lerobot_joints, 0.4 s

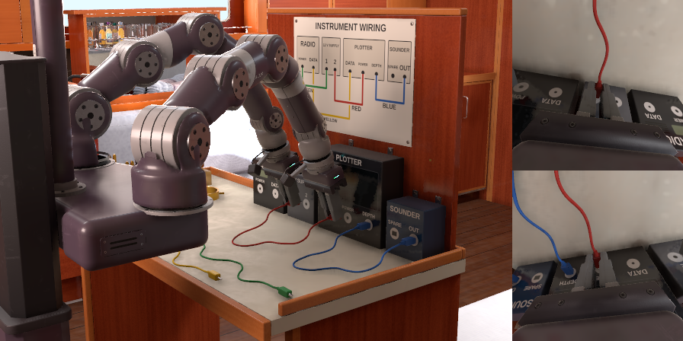R joints -25 61 6 68 -17 28 39, 602 31 910, 33 0 -94, -1 100 0, 13. L joints 0 55 3 88 1 15 -1, 600 187 910, 33 -1 -94, 0 100 -1, 13. Torso joints 759. Base. Camera -496 -1219 1398, 56 80 -23, 82 -58 -1
{"right_j1.pos": -25.2, "right_j2.pos": 61.1, "right_j3.pos": 5.8, "right_j4.pos": 68.1, "right_j5.pos": -17.4, "right_j6.pos": 28.3, "right_j7.pos": 39.1, "right_grip.pos": 14, "left_j1.pos": -0.1, "left_j2.pos": 55.0, "left_j3.pos": 3.2, "left_j4.pos": 87.7, "left_j5.pos": 1.3, "left_j6.pos": 14.7, "left_j7.pos": -1.1, "left_grip.pos": 14, "t1.pos": 758.7, "forward.pos": 0.0, "left.pos": 0.0, "turn_left.pos": 0.0}

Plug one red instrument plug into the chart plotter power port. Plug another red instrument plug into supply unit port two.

{"right_j1.pos": -24.6, "right_j2.pos": 65.0, "right_j3.pos": 4.4, "right_j4.pos": 63.6, "right_j5.pos": -16.1, "right_j6.pos": 29.9, "right_j7.pos": 37.1, "right_grip.pos": 0, "left_j1.pos": -0.1, "left_j2.pos": 58.4, "left_j3.pos": 2.4, "left_j4.pos": 83.5, "left_j5.pos": 1.2, "left_j6.pos": 16.2, "left_j7.pos": -1.0, "left_grip.pos": 0, "t1.pos": 758.8, "forward.pos": 0.1, "left.pos": 0.0, "turn_left.pos": 0.0}
